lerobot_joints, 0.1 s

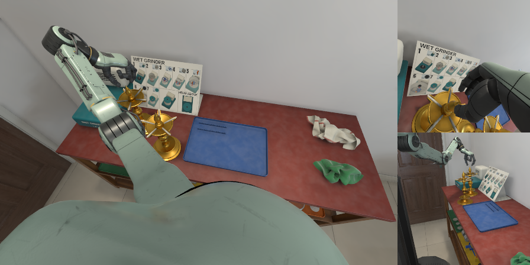R joints -68 62 56 -42 -111 71, 473 616 333, 3 0 -100, 93 -37 3, 35, tips 19 28 149, 31 81 149, 7 85 150, -14 50 71. Torso joints 657. Base. Head 28 57. Camera 92 34 844, 48 26 -84, 47 -88 0
{"j1.pos": -67.6, "j2.pos": 61.9, "j3.pos": 55.9, "j4.pos": -41.6, "j5.pos": -110.6, "j6.pos": 71.4, "grip.pos": 31, "thumb_x.pos": 19.4, "thumb_y.pos": 28.5, "thumb_z.pos": 148.5, "index_x.pos": 31.1, "index_y.pos": 81.3, "index_z.pos": 149.4, "middle_x.pos": 7.4, "middle_y.pos": 84.8, "middle_z.pos": 149.8, "ring_x.pos": -14.2, "ring_y.pos": 50.4, "ring_z.pos": 70.7, "t1.pos": 657.1, "forward.pos": 0.0, "left.pos": 0.0, "turn_left.pos": 0.0, "pan.pos": 28.1, "tilt.pos": 56.8}

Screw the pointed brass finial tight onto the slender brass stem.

{"j1.pos": -67.6, "j2.pos": 64.4, "j3.pos": 55.7, "j4.pos": -42.2, "j5.pos": -112.4, "j6.pos": 69.7, "grip.pos": 47, "thumb_x.pos": 19.4, "thumb_y.pos": 18.0, "thumb_z.pos": 148.6, "index_x.pos": 31.1, "index_y.pos": 93.8, "index_z.pos": 150.0, "middle_x.pos": 7.9, "middle_y.pos": 95.8, "middle_z.pos": 149.9, "ring_x.pos": -13.2, "ring_y.pos": 49.5, "ring_z.pos": 76.6, "t1.pos": 657.0, "forward.pos": 0.0, "left.pos": 0.0, "turn_left.pos": 0.0, "pan.pos": 28.0, "tilt.pos": 56.8}
